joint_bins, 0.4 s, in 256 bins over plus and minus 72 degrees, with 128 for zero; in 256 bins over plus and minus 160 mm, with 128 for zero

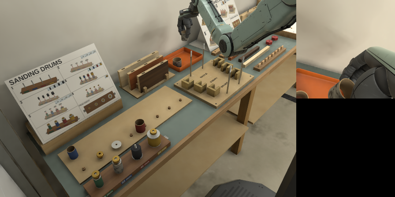R joints 27 37 77 2 -77 -3, 737 -304 203, 0 1 -100, 92 -40 -1, 37, tips 21 28 148, 30 83 150, 8 83 150, -13 52 67. Torso joints 766. Base. Camera -126 736 815, 60 -49 -63, -68 -72 -9

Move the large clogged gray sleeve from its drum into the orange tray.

128 126 112 127 146 129 49 127 127 128 128 128 128 128 128 128 128 128 128 128 128 128 128
